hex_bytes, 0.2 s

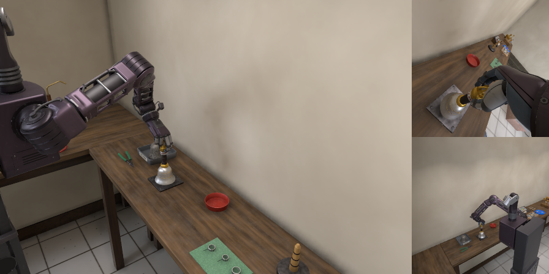R -158 608 1094, 0 100 0, 70 0 -71, 25, tips 11 21 105, 21 58 105, 5 59 105, -8 34 48, -19 34 43. Base. Camera 768, 1 46 89, 100 -1 0

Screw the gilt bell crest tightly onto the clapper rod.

7FC8077FC7E68032FB9038057B88047FB82C80180082680280180181A7FD7F980E800800800
